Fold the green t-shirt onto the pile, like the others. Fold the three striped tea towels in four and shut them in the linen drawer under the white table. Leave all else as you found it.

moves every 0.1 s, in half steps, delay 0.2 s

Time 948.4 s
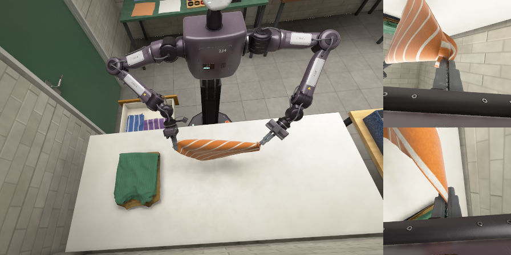C564 R462735329516564425496424435002e388673426 L576734333429547447561503421002e648661432

R500548503510506516500 L501552501502494496500
R501556501510508519500 L501562501502494496500e493514473
R503552500511506517500 L501558499502494496500
R502542482511504512500 L500546483503494497500
R501534463507502504500e530544465 L502532462503494497500
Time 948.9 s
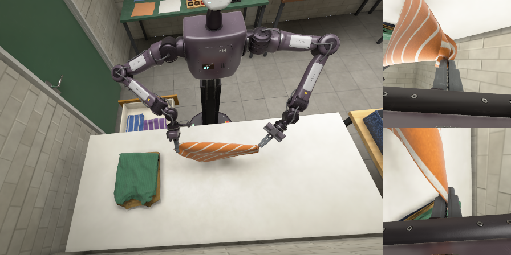C564 R463745329506570429501429430002e391683423 L576745333432549446564503423002e648662428

R501530452506500500500 L502530451503492494500
R500530450507500499500 L501530449503492494500
R501532458506500500500 L501532458503494497500
R501534466506498500500 L501534466501494499500
R499536470506500500500 L502536470502492496500
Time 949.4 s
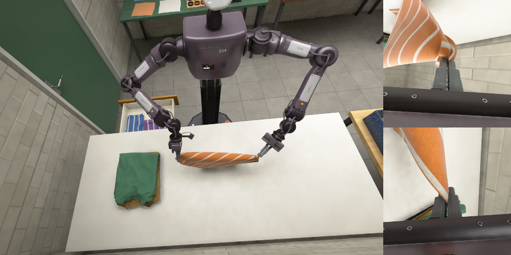C564 R463755317502576435502435424002e399695415 L577755321437553443568503427002e644667415

R501534469506500500500 L501536469502492496500
R501536469506500500500 L501536469501494499500
R499538467506500500500 L502538468501494499500
R501540472506500500500 L502540470502494496500
R501540475506500500500 L501542475504494496500
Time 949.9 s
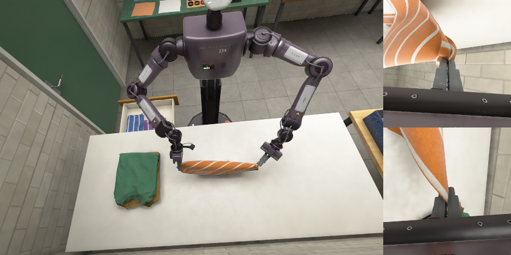C564 R463766307502579439503439421002e407702408 L577766311441555441572503431002e638673405

R499542479506500500500 L500540477503494497500
R499542479504500502500 L499540479502494496500
R500542477504500502500 L500542480503494494500
R502542479506500500500 L500542477504496496500
R500540477506500500500 L502542476503496497500
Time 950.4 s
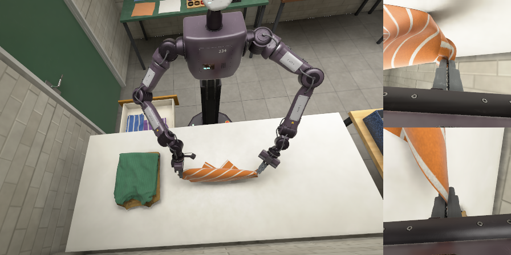C564 R464778300502582443503443418002e414706402 L577778304446559440576502435002e631680397

R499538479506500500500 L502540479503494497500
R500522489 L500522489
R500506500
hold
hold
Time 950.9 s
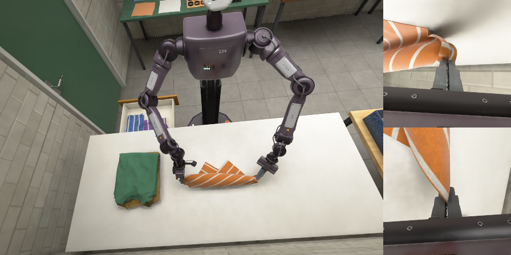C564 R464788294502585447503447415002e422709396 L578788298450562440578503438002e623688392

hold
L499500501
R500500500 L497500500
R500500500 L499500499
hold
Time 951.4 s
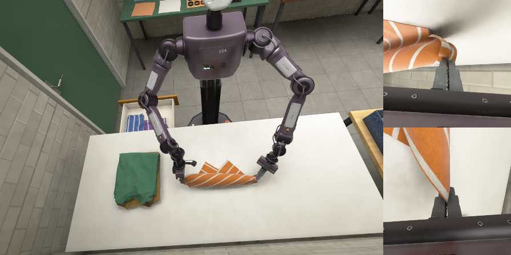C564 R464788294502585447503447415002e422709396 L578788298450562439578502438002e623688392

hold
hold
hold
R499498501 L502524496506500494500
L502548487510500490534
L497536491507500493500
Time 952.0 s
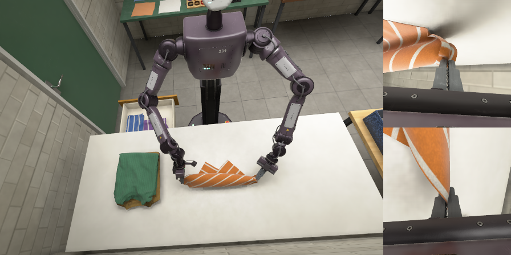C564 R464788294502585447503447415002e423709396 L578789298450562440578502438002e623688392

hold
hold
L501496504500500500500
hold
hold
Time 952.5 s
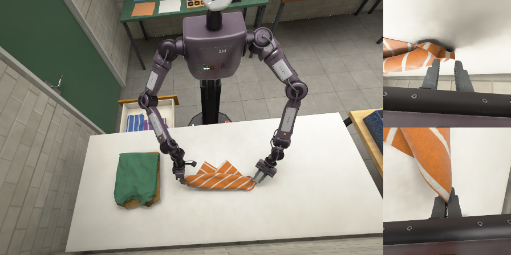C564 R464788294502585447503447415002e423709396 L578795296452567443578502438031e617692389

hold
L501496504501498501500
L510480510506490503500
L518460516513480505500e534460506
L522452520515476505500e538452508
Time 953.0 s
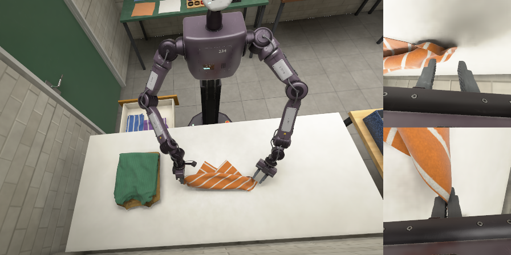C564 R464788294502585447503447415002e423709396 L578795297453567443579504439036e617692389

L521452522515476505500
L519454520514476506500
L518456519514476506500
L504472518515474507500
L488486517514472509500
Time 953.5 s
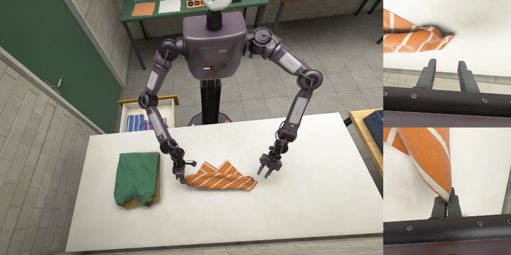C564 R464788294502585447503447415002e423709396 L584782302463573443590515460036e628680393

L481494515514470509500
L481496515514470509500
L481494515514470509500
L483494517514468509500
L483494517514468509500
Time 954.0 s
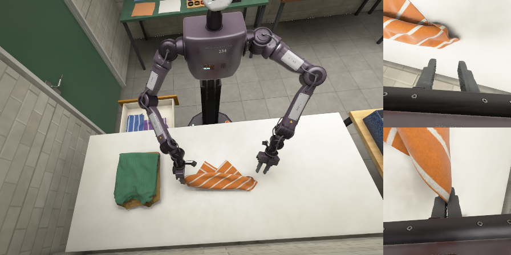C564 R464788294502585447503447415002e423709396 L582779305471578444596526486036e631677396

L481496518514470509500
L481496518514470509500
L481494518514470509500
L480494517515470507500
L481496518515470507500
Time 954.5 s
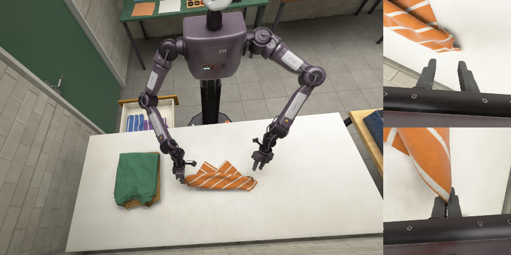C564 R464788294502585447503447415002e423709396 L576778310481584448591534523036e631678396

L481494518514470509500
L483494517513472507500e485502484
L488496511507482504500e486502486
Le492500491
hold
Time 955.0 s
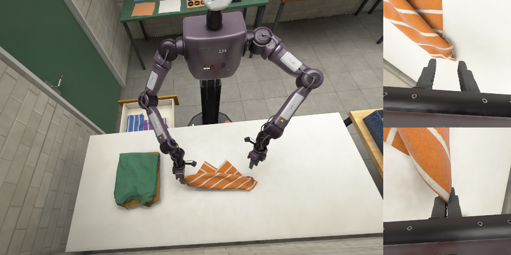C564 R464788294502585447503447415002e423709396 L571777314488589455578536551036e628679393

hold
hold
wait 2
L500496503501500501500
hold
hold
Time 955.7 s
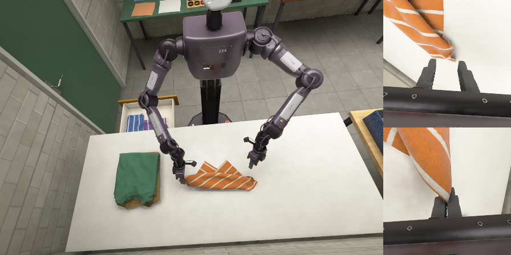C564 R464788294502585447503447415002e423709396 L571777314488589456578536552036e628679392

hold
L493496510506486503500
L486496517511474506500
L480496519514470509500
L478496518514470509500
L480502514511468506500
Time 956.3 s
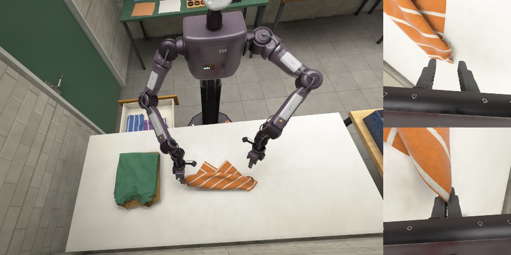C564 R464788294502585447503447415002e423709396 L570776316490591459571535561036e627680392

L480508511510468504500
L480508511510468504500
L479510509510468504500
L479510509507468504500
L480510511507468504500
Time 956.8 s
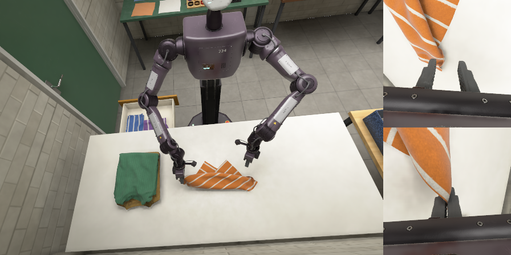C564 R464788294502585447503447415002e423709396 L564778319495594467546531583036e621684388

L480510511510468504500
L479510509510468504500
L479508509508468503500
L480508511508468503500
L480510511508468506500
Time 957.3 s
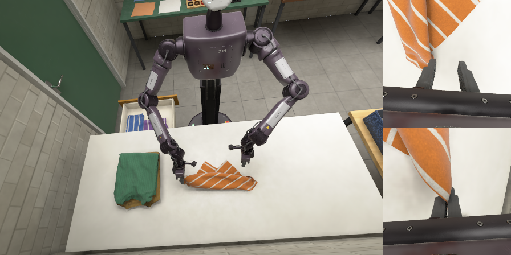C564 R464788294502585447503447415002e423709396 L558781321501597474516525595036e613689384

L479510509508466506500
L479510509508466503500e462510484
L477510511508468503500
L479508509507468504500
L479508512508468506500
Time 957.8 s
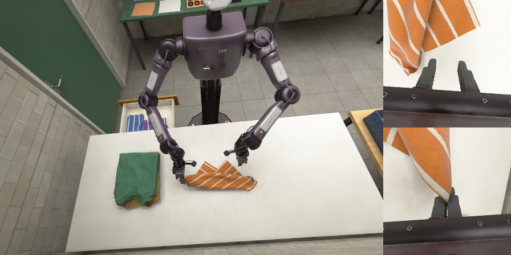C564 R464788294502585447503447415002e423709396 L552784323503599483484517597036e604693381

L480510511510468504500
L479510509510468504500
L477508511508468506500
L479508512507468504500
L480510511508468503500
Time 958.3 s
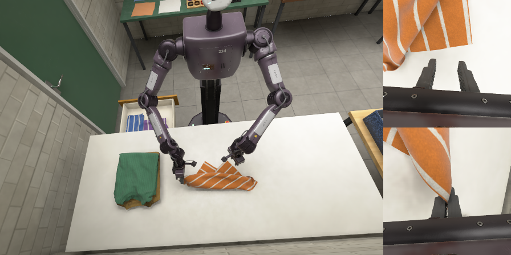C564 R464788294502585447503447415002e423709396 L546787325503600493454508588036e596696379

L480508508507470504500
L487504507504482504500
hold
hold
hold
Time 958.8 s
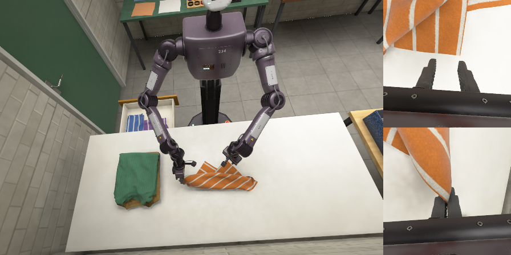C564 R464788294502585447503447415002e423709396 L540790327500600500432500573036e590699379

hold
hold
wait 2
L493538496
L486572491499500499500
L489560497
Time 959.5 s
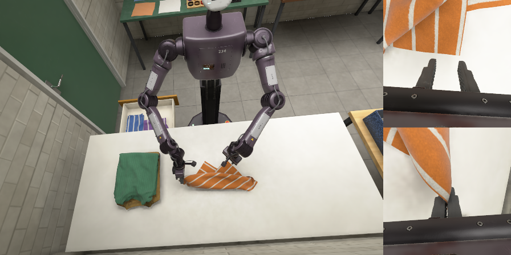C564 R464788294502585447503447415002e423709396 L540791327500600500432500573036e590699379

L496532501
L501520504
L503516503
L503508503
hold
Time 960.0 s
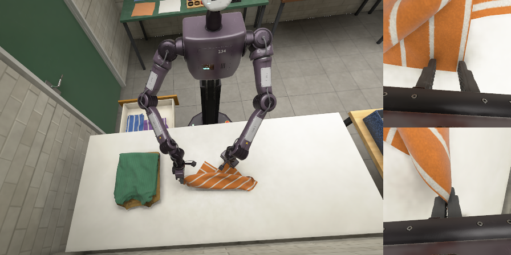C564 R464788294502585447503447415002e423709396 L538804326500600500432500573036e580702379

hold
L503500503
L503502503
hold
L503504503
hold
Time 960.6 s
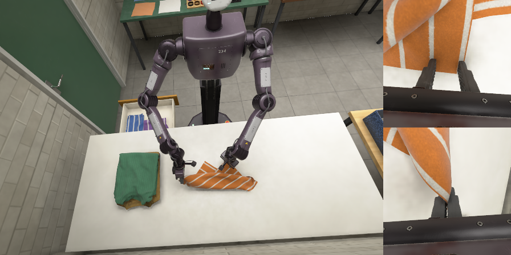C564 R464788294502585447503447415002e423709396 L538805326500600500432500573036e579703380

hold
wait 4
L501504504500500500492
hold
hold
hold
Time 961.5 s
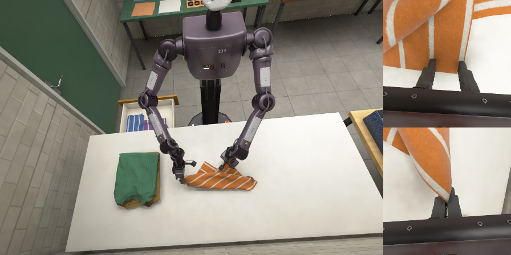C564 R464788294502585447503447415002e423709396 L538805326500600500432500573036e579702380

hold
hold
L503504503500500500495
hold
hold
hold
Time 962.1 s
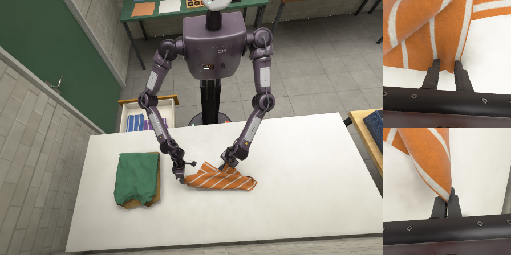C564 R464788294502585447503447415002e423709396 L538805325500600500432500573023e579702379

L503504506500500500493
hold
hold
hold
L503504506500500500494
hold
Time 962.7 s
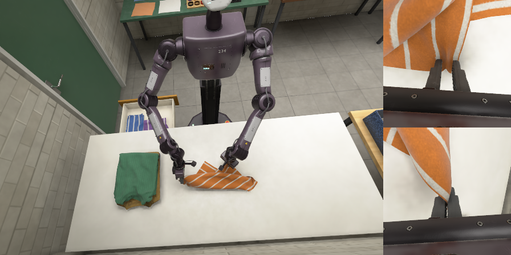C564 R464788294502585447503447415002e423709396 L538805325500600500432500573017e579702380

L503506506
hold
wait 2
L503504506500500500496
hold
L503506506501500501496
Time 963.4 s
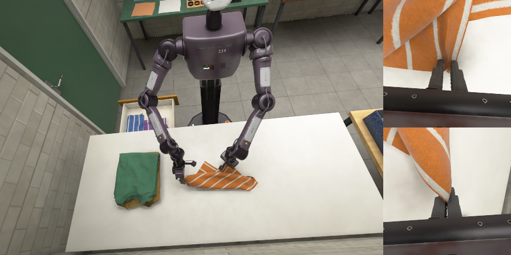C564 R464788294502585447503447415002e423709396 L538805325500600499432501573011e579702380

hold
L503504506501500499497
hold
hold
hold
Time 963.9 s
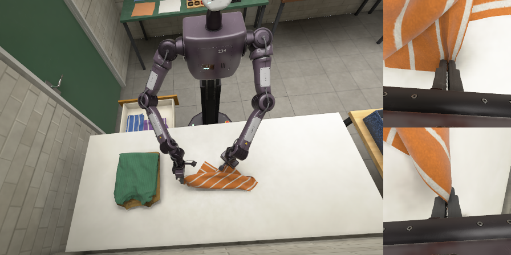C564 R464788294502585447503447415002e423709396 L538805325500600500432500573003e579702379

R504482513497500500500 L513480507492508500500
R508466523 L522454509484516498500
R511458526494500500500 L525440509483518500500
R511458526494500500500 L524440510483518500500
R509460524494500500500 L522440509482520498500
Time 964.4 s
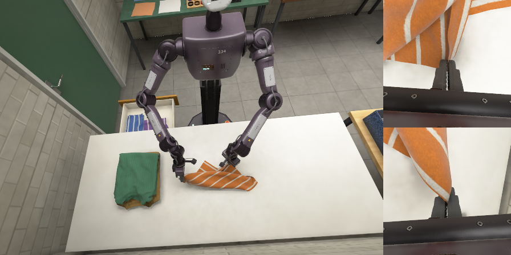C564 R465783297502584445503445416002e420708398 L541798326501600492438507578003e588702381

R508460523494500500500 L523440506483520497500
R508456523493500498500 L525438503480520494500
R511450526493500498500 L530436502478518491500
R512446527492500500500 L534434504478518491500
R511446529493498501500 L534432504476520492500e552464517
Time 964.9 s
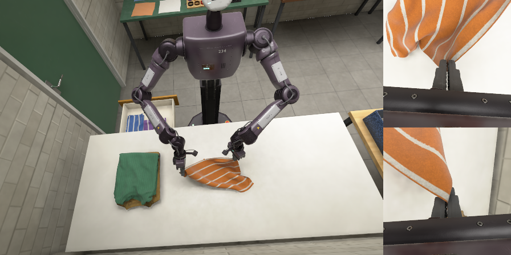C564 R467773303502580441503441420002e413706404 L547783327501597476452522585003e607697385

R511446529493500501500 L531434503475518491500
R511446526492500500500 L530434502475518491500
R511448526492500500500e484484507 L530434502478518491500
R511446526492500500500 L530432502478518491500
R509446524492500500500 L528434501478516491500
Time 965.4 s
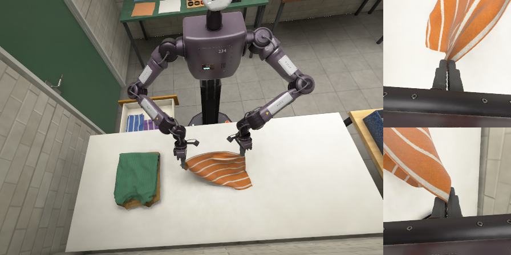C564 R470757310502575434503434425002e407703408 L556763328503588452472547584003e622688391

R509446524492500500500 L526436498478510491500
R509444521490500498500 L521438496479508492500
R508446520489500500500 L518438496480508491500
R508446520489500500500 L521436496480508491500
R507446521490500501500 L521436496480508491500
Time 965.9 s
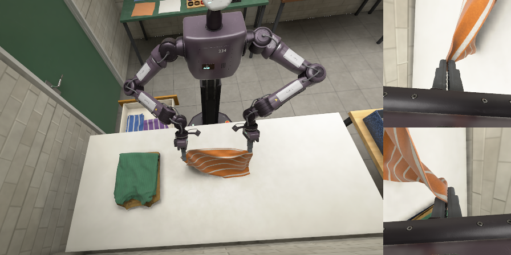C564 R473741317503569428502428431002e403699411 L564745327503576435487565575003e633680400

R509444521490500501500 L520436498479508492500e525466532
R508448520492500500500 L518440499479508492500
R504468513494500500500 L511462500
L503488500496502498500
R500498500 L499498499
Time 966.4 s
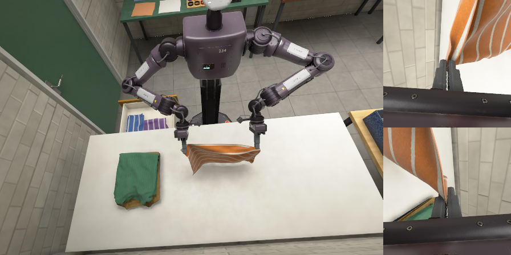C564 R475727322503562422502422438002e401697413 L569728326503562422497578562002e640672408

R500498500499500499500
hold
hold
hold
hold
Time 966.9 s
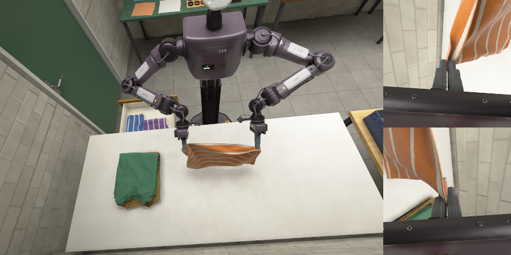C564 R475727322503562421502421438002e401696413 L569728325503562421498579562002e641671410

R500498503
R501498504 L499500501
hold
hold
hold
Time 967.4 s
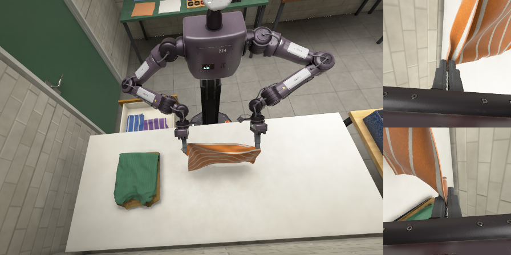C564 R475727322503562421502421438002e401696413 L569728326503562422497579562002e641671409

hold
L500498503
hold
hold
hold
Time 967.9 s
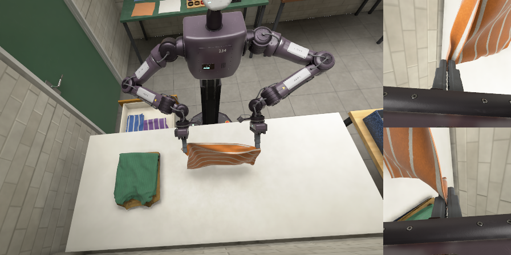C564 R475727322503562421502421438002e401696413 L569728326503562422497579562002e641671409

hold
hold
hold
hold
hold
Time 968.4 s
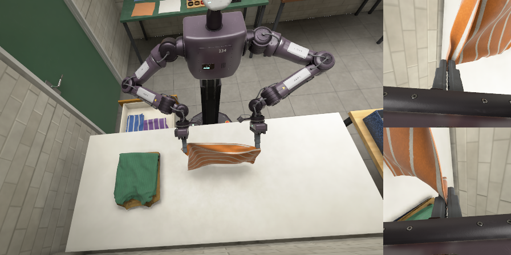C564 R475727322503562421502421438002e401696413 L569728326503562422497579562002e641671409

hold
hold
hold
hold
hold
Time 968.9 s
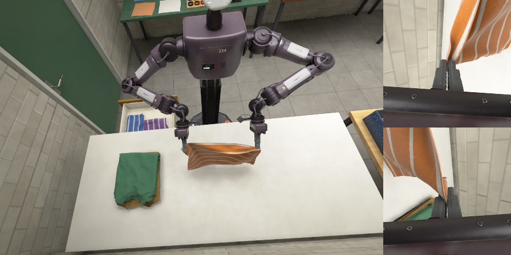C564 R475727322503562421502421438002e401696413 L569728326503562422497579562002e641671409

hold
hold
hold
hold
hold
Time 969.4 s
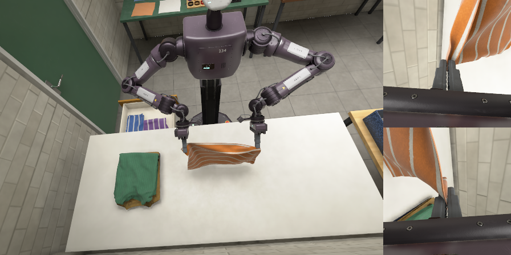C564 R475727322503562421502421438002e401696413 L569728326503562422497579562002e641671409

R496498501 L501496501
R492498500 L504494502499500499500
R490498501 L506494500
R490498501 L506494500
hold
hold
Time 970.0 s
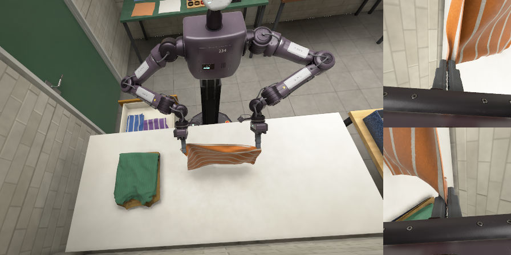C564 R474727322503562421502421438002e400695413 L570727325503562421498579562002e641671410

hold
hold
hold
hold
hold
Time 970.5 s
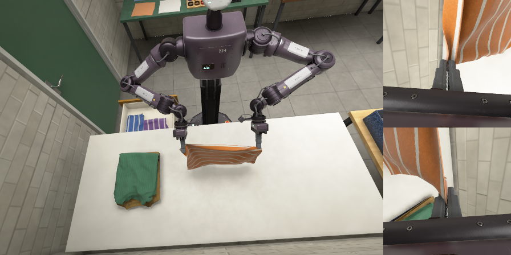C564 R473727322503562421502421438002e399695414 L570727325503562421498579562002e641671410

hold
hold
hold
hold
hold
R500504480 L500506477
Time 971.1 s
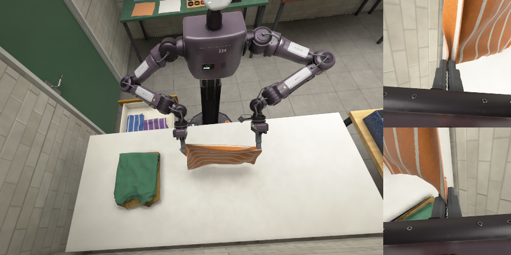C564 R473727322503562421502421438002e400695414 L570727325503562421498579562002e641671410

R501508455501500501500 L501512455501500499500
R504508444 L501516443503500500500
R504508444503500500500 L501516443503500500500
R503506448503500500500 L501514446503500500500
R502506453503500500500 L501514455503500500500
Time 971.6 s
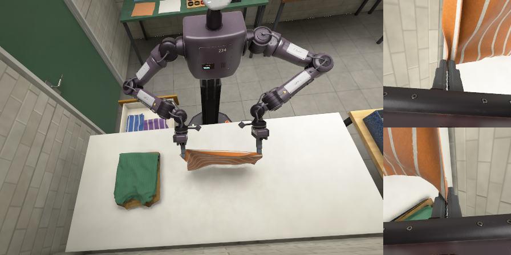C564 R474729313502563422503422437002e403698409 L570730317503563422498578563002e639672406

R502518476506498500500 L500524477506502500500
R500532500506498500500 L500536497506500500500
R498538507507500502500 L498542507507500499500e489506486
R498536510508500500500 L500540511508500500500
R498532527508500500500 L499534525508500500500
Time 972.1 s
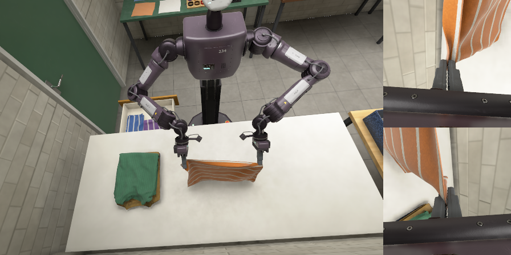C564 R474734303503567425503425434002e409701404 L570737307503567425498575566002e635675400

R499530545506500500500 L498532544508500500500
R499528557506500500500 L499528554506500500500
R497526558507500499500 L497526555506500500500
R497532552506500500500 L499532551506500500500
R498538547504500502500 L498538544
